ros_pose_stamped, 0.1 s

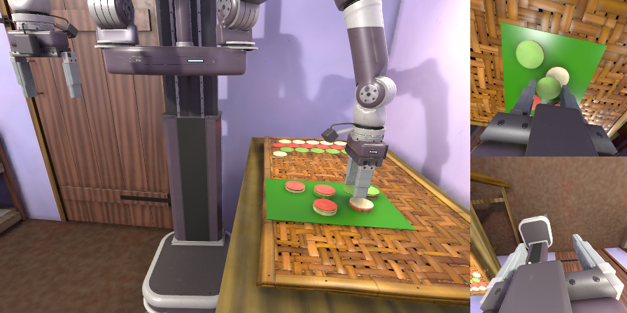R 348 -223 302, 0 0 -100, 0 -100 0, 94. L 373 486 87, 0 0 -100, 100 -7 0, 50. Base. Camera 924 198 377, -93 -1 -37, -2 100 1
right_pose: {position: {x: 0.3479, y: -0.2233, z: 0.3016}, orientation: {x: 1.000, y: 0.000, z: -0.001, w: 0.001}}
right_gripper: {position: 0.0940}
left_pose: {position: {x: 0.3725, y: 0.4859, z: 0.0868}, orientation: {x: -0.732, y: -0.681, z: 0.001, w: 0.000}}
left_gripper: {position: 0.0504}
base: {forward: 0.0000, left: 0.0000, turn_left: 0.000}

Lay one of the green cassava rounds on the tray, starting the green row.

right_pose: {position: {x: 0.3475, y: -0.2235, z: 0.3017}, orientation: {x: 1.000, y: 0.000, z: -0.001, w: 0.000}}
left_pose: {position: {x: 0.3287, y: 0.4600, z: 0.0917}, orientation: {x: -0.733, y: -0.681, z: 0.002, w: 0.000}}
left_gripper: {position: 0.0502}
base: {forward: -0.0001, left: 0.0001, turn_left: 0.000}
